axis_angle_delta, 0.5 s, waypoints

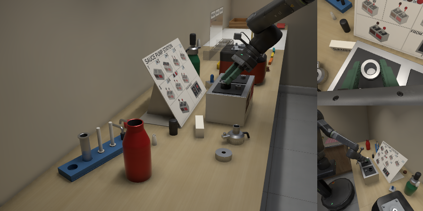R 567 -240 165, 61 31 -73, 46 -89 1, 36. Base. Camera 401 873 540, 35 -85 -40, -93 -36 -4

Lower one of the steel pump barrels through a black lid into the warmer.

position: -0.1 0.0 -0.1; rotation: -0.40 0.81 -0.44 0.3; gripper: 4.8
